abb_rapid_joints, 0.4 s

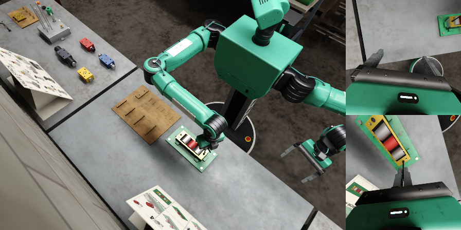R joints 94 3 -87 90 -87 93 -159, 514 117 130, 0 0 -100, -91 41 0, 4. L joints 99 113 -78 141 -83 75 11, 359 439 196, 49 -15 -86, -31 -95 -1, 110. Torso joints 599. Base. Camera 917 257 1084, -38 -33 -86, -69 72 2
T_ROB_R: MoveAbsJ [93.5,3.4,-86.8,89.8,-86.6,93.1,-159.1], vmax, fine, tool0;
T_ROB_R: g_MoveTo 4.5;
T_ROB_L: MoveAbsJ [99.1,112.5,-78.2,140.6,-82.8,75.3,11.4], vmax, fine, tool0;
T_ROB_L: g_MoveTo 110.0;
Set_torso [598.9];
Set_base [0.0,0.0,0.0];

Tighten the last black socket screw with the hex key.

T_ROB_R: MoveAbsJ [93.3,3.2,-87.0,89.5,-86.6,93.1,-159.2], vmax, fine, tool0;
T_ROB_R: g_MoveTo 0.0;
